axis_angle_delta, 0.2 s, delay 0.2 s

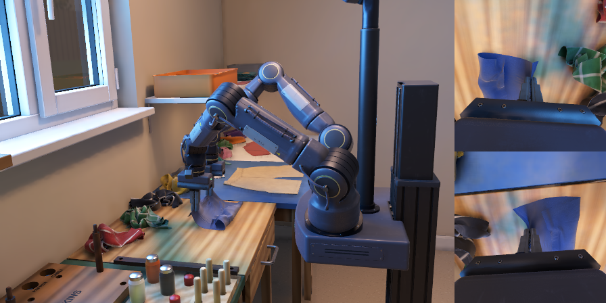R 524 -184 821, 5 0 -100, -100 0 -5, 2. L 528 -24 820, 6 0 -100, 100 0 6, 2. Base. Camera 44 1354 1353, 25 -94 -23, -97 -25 -4

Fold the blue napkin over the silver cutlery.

right position: -2.7 0.0 1.8; rotation: 0.00 -0.99 -0.12 4.2; gripper: 0.5
left position: -2.6 -0.1 2.0; rotation: 0.03 -1.00 -0.01 3.7; gripper: 0.5
base: 0.0 0.0 0.0
